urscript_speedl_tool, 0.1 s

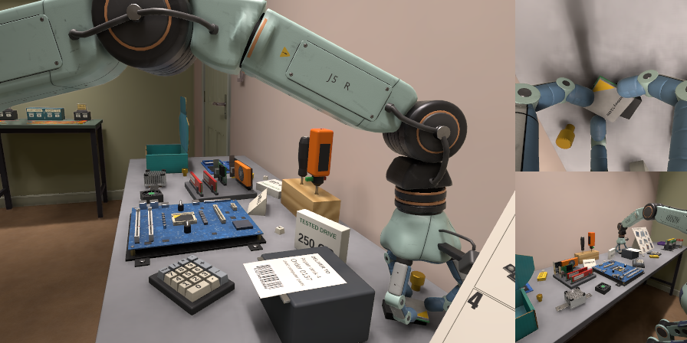R 236 287 379, 12 99 -5, -92 13 36, 34, tips 0 -17 129, 26 11 132, -27 12 133. Base. Camera 303, 1 25 97, 100 -4 0

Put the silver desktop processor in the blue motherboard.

speedl(in_tool([-0.017, 0.015, -0.113, -0.04, -0.01, 0.26]), a=5)
rq_move(221)
set_thumb([0.000, 0.000, 0.000])
set_index([0.000, 0.000, 0.000])
set_middle([0.000, 0.000, 0.000])
set_base([0.000, 0.000, 0.00])
